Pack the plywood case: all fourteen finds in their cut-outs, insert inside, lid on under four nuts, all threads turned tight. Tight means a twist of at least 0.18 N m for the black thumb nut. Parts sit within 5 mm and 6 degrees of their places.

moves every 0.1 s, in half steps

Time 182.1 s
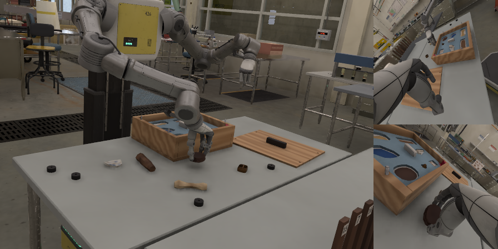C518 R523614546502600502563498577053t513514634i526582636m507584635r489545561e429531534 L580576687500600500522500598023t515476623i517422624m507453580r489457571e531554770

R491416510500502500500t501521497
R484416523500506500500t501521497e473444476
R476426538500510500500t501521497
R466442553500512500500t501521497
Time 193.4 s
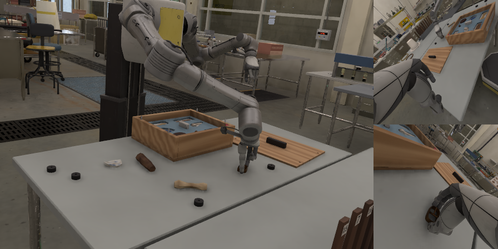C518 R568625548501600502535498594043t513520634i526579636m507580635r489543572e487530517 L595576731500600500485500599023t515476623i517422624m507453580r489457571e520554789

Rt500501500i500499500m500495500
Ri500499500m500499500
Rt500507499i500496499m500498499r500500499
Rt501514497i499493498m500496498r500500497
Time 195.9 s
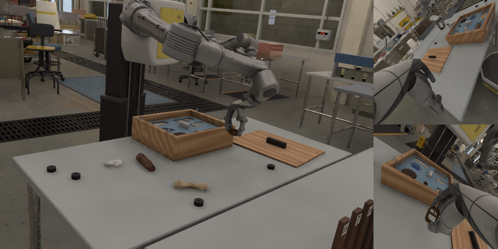C518 R558596568500600502448498585040t514521634i526577635m507577635r489547560e500516520 L595576731500600500485500599023t515476623i517422624m507453580r489457571e520554789

R471498554501428502500t501516497e554508538
R471498554498430501500t501516497e553506539
R471498554500430500500t500516497e554506542
R471498554500430500500t500516497e553504543
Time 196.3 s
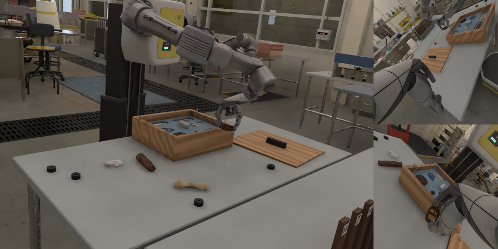C518 R552596579499600502412498548040t514521634i526577635m507577635r489547560e510517527 L595576731500600500485500599023t515476623i517422624m507453580r489457571e520554789

R473498554500430500500t500516497e552504546
R471498554500430500500t500516497e551504548
R471498554501430502500t500516497e550504551
R471498554500430500500t500516497e554486554
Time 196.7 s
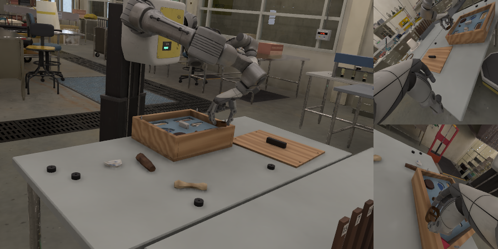C518 R546596592497600501400498492040t514521634i526577635m507577635r489547560e520517537 L595576731500600500485500599023t515476623i517422624m507453580r489457571e520554789

R472500552500434500500t500516497e555472557
R474502546500438500500t500516497e547480555
R478512540500448500500t500516497e543482555
R482526531500458500500t500516497e537490551
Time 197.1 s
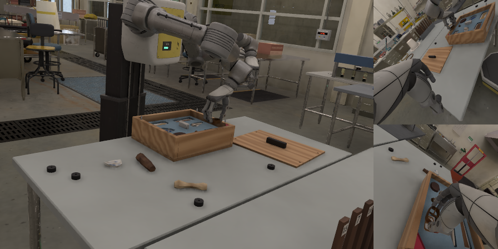C518 R541597603498600500414498449040t514521634i526577635m507577635r489547560e530513548 L595576731500600500485500599023t515476623i517422624m507453580r489457571e520554789

R486530521500470500500t500516497e525506541
R489526514500480500500t500516497
R492516506500488500500t500516497m500493498
R495506503t500516497
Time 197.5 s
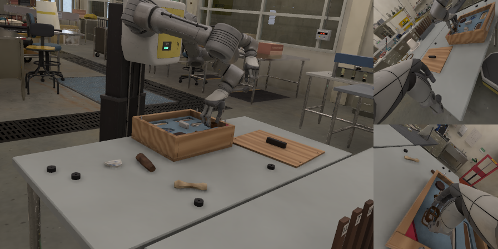C518 R539603606497600499424497435040t514521634i526577635m507577635r489547560e534514554 L595576731500600500485500599023t515476623i517422624m507453580r489457571e520554789

Rt500516497
Rt500516497
Rt500516497
R497504499499500498500t500516497
R496510500498500496500t500516497
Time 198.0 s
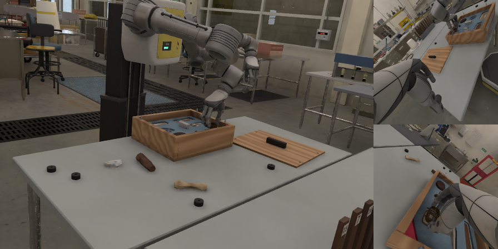C518 R539604606498600498424497435040t514521634i526577635m507577635r489547560e534515554 L595576731500600500485500599023t515476623i517422624m507453580r489457571e520554789

R496514500498500496500t500516497
R496516500t500516497
R498512501499500498500t500508499i499496499m500496499
Rt500499500i500499500m500499500
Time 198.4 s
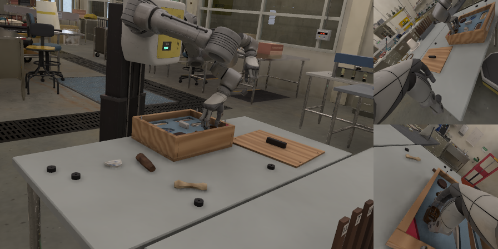C518 R539607606499600498424498435040t514521634i526577635m507577635r489547560e534517555 L595576731500600500485500599023t515476623i517422624m507453580r489457571e520554789

R497500499i500501500m500501500
hold
Rt500501500i500502500m500502500
Rt500499500
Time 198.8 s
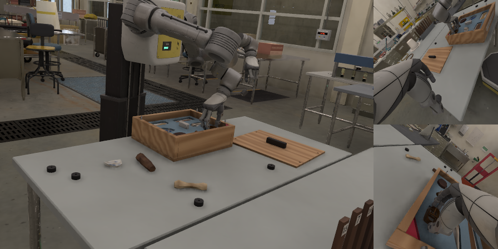C518 R539607606499600497424498435044t513519634i526579635m507579635r489547560e534517555 L595576731500600500485500599023t515476623i517422624m507453580r489457571e520554789

Rt499496500i500505500m500505500
Rt499495500i500506500m500506500r500498505
Rt500498500r500497507
Rr500497507
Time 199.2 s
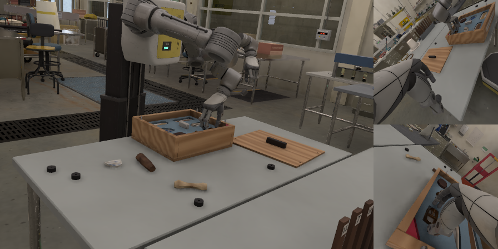C518 R539607606499600497424498435053t513515634i526585635m507585635r489544566e534517555 L595576731500600500485500599023t515476623i517422624m507453580r489457571e520554789

R497498499i500501500r500499506
hold
hold
Rr500500501
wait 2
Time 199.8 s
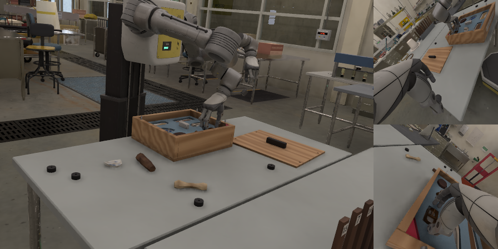C518 R539607606499600497424498435053t513516634i526585635m507585635r489543571e534517555 L595576731500600500485500599023t515476623i517422624m507453580r489457571e520554789

R497490499
R497480499
R497462499
R497446499
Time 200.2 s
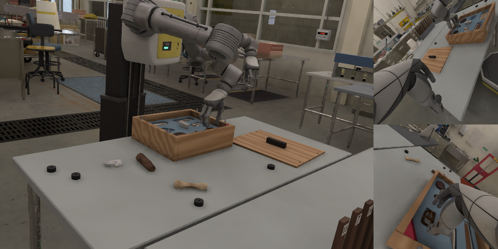C518 R539601606500600497424498435053t513516634i526585635m507585635r489543571e534514554 L595576731500600500485500599023t515476623i517422624m507453580r489457571e520554789

R497438499
R498440501
R497456499
R499472498
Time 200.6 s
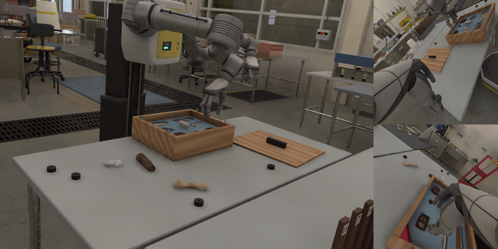C518 R539591606500600497424498435053t513516634i526585635m507585635r489543571e534506552 L595576731500600500485500599023t515476623i517422624m507453580r489457571e520554789

hold
R497496499
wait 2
R498498501500502500500
R504498498502508499500
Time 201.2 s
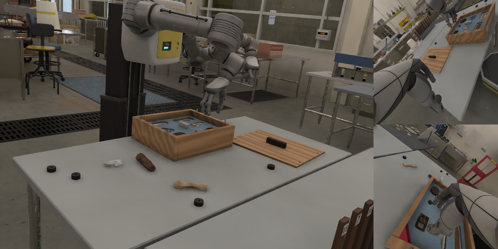C518 R539590606499600497424498436053t513516634i526585635m507585635r489543571e534505552 L595576731500600500485500599023t515476623i517422624m507453580r489457571e520554789

R512496496507520496500e485516478
R521494489511534495500e467538456
R530494476515550495500e449552438
R537492457517564494500e432560426
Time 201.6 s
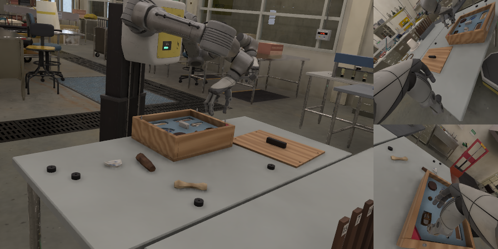C518 R545589604503600506408505460053t513516634i526585635m507585635r489543571e527512544 L595576731500600500485500599023t515476623i517422624m507453580r489457571e520554789

R540492431517576494500e415562419
R537492399514588497500e396566416
R525492365514596502500e376566416
R504494333512602505500e360560420
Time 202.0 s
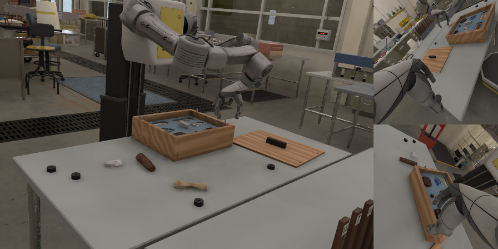C518 R553587581509599512403506525053t513516634i526585635m507585635r489543571e506525527 L595576731500600500485500599023t515476623i517422624m507453580r489457571e520554789

R481496309506604508500e351546429
R453496298502602513500e348534441
R430492296500596513500e350520454
R409486304498588514500e355506465
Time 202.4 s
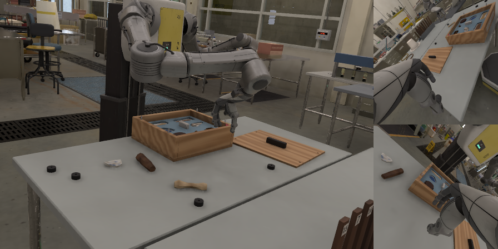C518 R545586543508599509438498578053t513516634i526585635m507585635r489543571e474532513 L595576731500600500485500599023t515476623i517422624m507453580r489457571e520554789

R400478322495580513500e369492475
R400474349495568513500e392486484
R411472379495554512500e411480491
R430474412496540509500e439484494
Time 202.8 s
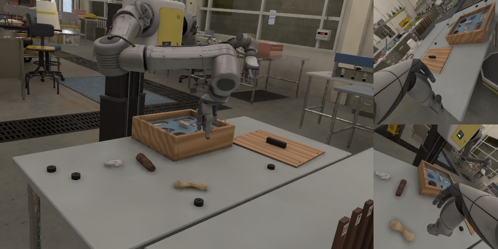C518 R522580508502600504488497599053t513516634i526585635m507585635r489543571e449529509 L595576730500600500485500599023t515476623i517422624m507453580r489457571e520554789

R453480445496526506500e459486498
R474490475497512504500e482496500
R490496494e497498499
R498498501500500500500
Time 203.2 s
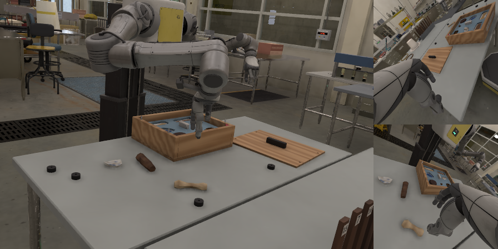C518 R517579502500600503497497600053t513516634i526585635m507585635r489543571e443527509 L595576731500600500485500599023t515476623i517422624m507453580r489457571e520554789

R501498502500500500500
hold
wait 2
R497498504
hold
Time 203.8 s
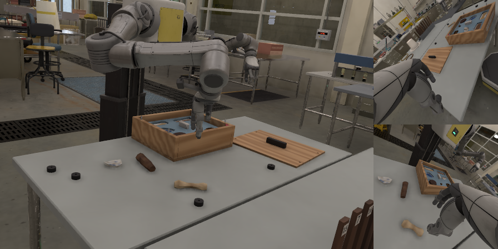C518 R518579502500600503497497600053t513516634i526585635m507585635r489543571e443527509 L595576730500600500485500599023t515476623i517422624m507453580r489457571e520554789

hold
hold
R498506501t501503500i500497500m500497500
R498518501t501505500i500495500m500495500e504494498
R498538501t501505500i500495500m500495500e506498499
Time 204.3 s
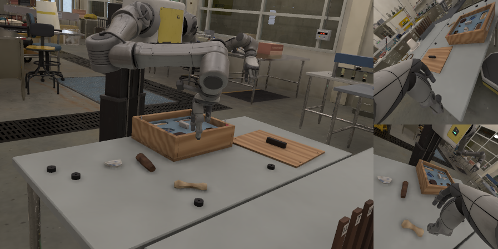C518 R518581503500600503497497600048t513518634i526583635m507583635r489543571e443527509 L595576731500600500485500599023t515476623i517422624m507453580r489457571e520554789

R498554501t500501500i500499500m500499500e508514503
R498578501t500505499i500498499m500498499e512536510
R498594501t500501500i500499500m500499500e513546513
R498602501t500502500
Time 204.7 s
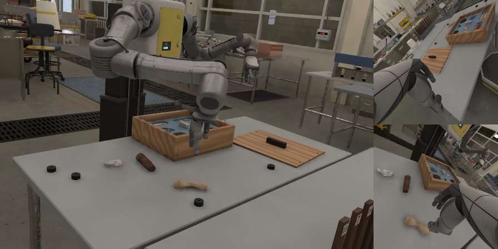C518 R518596503500600503497497600041t514522634i526580635m507580635r489543571e445533511 L595576731500600500485500599023t515476623i517422624m507453580r489457571e520554789

R498598501t500507499i499496500m500496499r500500498
R498584501t500501500i500499500m500499500r500500501
R498566501t500499500r500500501
R498544501t499496501m500502501
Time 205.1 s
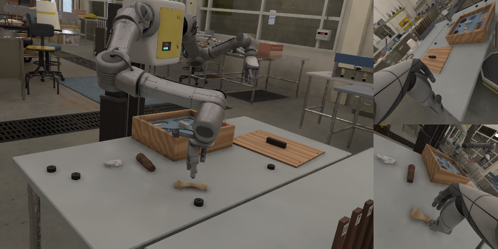C518 R518615503500600503497497600037t514524634i526578635m507578635r489543571e449542514 L595576730500600500485500599023t515476623i517422624m507453580r489457571e520554789

R496526502i500501500
R498510501
R498502501
hold
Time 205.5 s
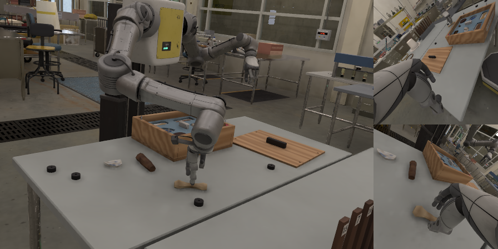C518 R518618503500600503497497600041t514522634i526579635m507579635r489543571e450544515 L595576731500600500485500599023t515476623i517422624m507453580r489457571e520554789

hold
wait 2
R498504501500498500500
R500510500500496500500
R500522500
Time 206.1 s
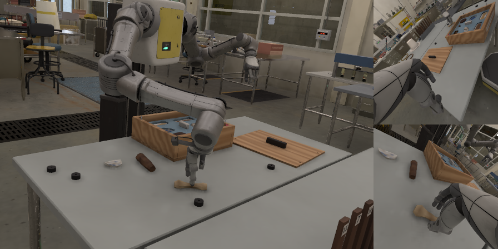C518 R518620503500600503496497600041t514522634i526579635m507579635r489543571e451545515 L595576731500600500485500599023t515476623i517422624m507453580r489457571e520554789

R498528501
R498526501
R498516501
hold
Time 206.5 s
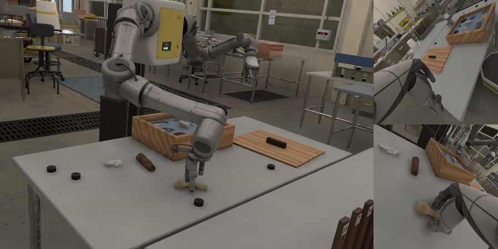C518 R518625502500600503495497600041t514522634i526579635m507579635r489543571e453547516 L595576730500600500485500599023t515476623i517422624m507453580r489457571e520554789

hold
R498500501
Rt501505500i500497500m500496500
Rt501506500i500496500m500495500
Rt501506500i500496500m500495500
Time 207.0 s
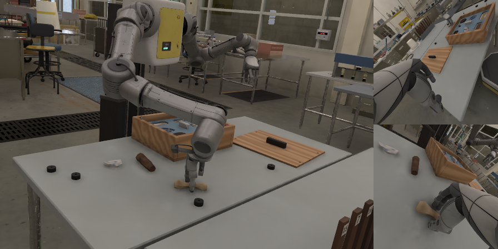C518 R518625503500600503495497600037t514524634i526577635m507577636r489543571e453547516 L595576731500600500485500599023t515476623i517422624m507453580r489457571e520554789

Rt501505500i500496500m500495500
Rt501505500i500496500m500495500
Rt500501500i500496500m500498500
Rt500504499i500499500m500498499
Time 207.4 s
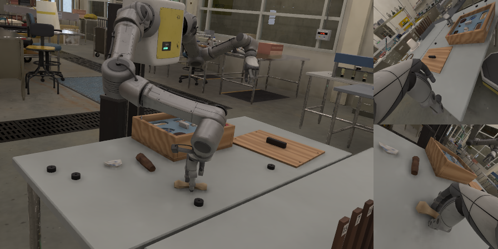C518 R518625503500600502495498600029t515527635i526573636m507572636r489543571e452547516 L595576731500600500485500599023t515476623i517422624m507453580r489457571e520554789

Rt501512497i499497499m500495498r500500498
Rt502519495i499494498m499492497r500500497
Rt502520495i499492498m499491497r500500497
Rt502519495i499491498m499490497r500500497
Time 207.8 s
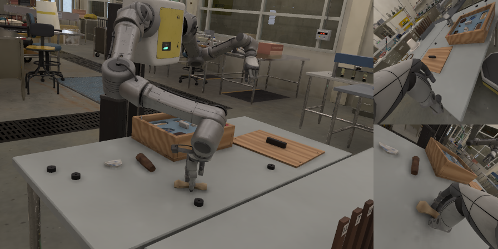C518 R518625503500600503495497600027t515529634i525573635m506572635r489543569e453547516 L595576731500600500485500599023t515476623i517422624m507453580r489457571e520554789

Rt501519495m500490496r500500497
Rt501519495r500500497
Rt501519495r500500497
Rt501519495r500501497
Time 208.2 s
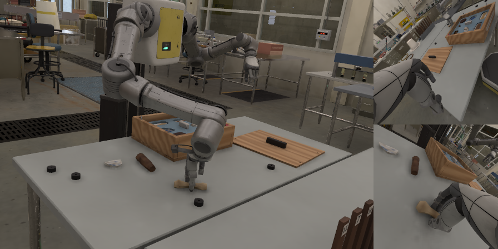C518 R518625503500600503495497600027t515529634i525573635m507572635r489543565e453547516 L595576731500600500485500599023t515476623i517422624m507453580r489457571e520554789

R498494501t501519495r500501497
R498484501t501519495r500501497
R498470501t501519495r500501498
R498456501t501519495
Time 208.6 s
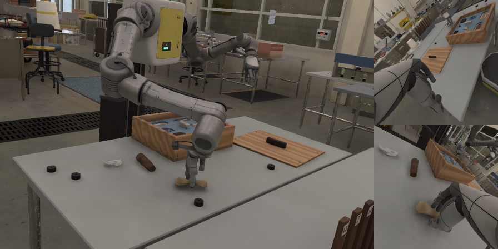C518 R518621503500600503495497600027t515529634i525573635m507572635r489545561e451546516 L595576730500600500485500599023t515476623i517422624m507453580r489457571e520554789

R497440499t501519495r500502499
R498424501t501519495
R498410501t501519495e484454481
R498402501t501519495e486448480
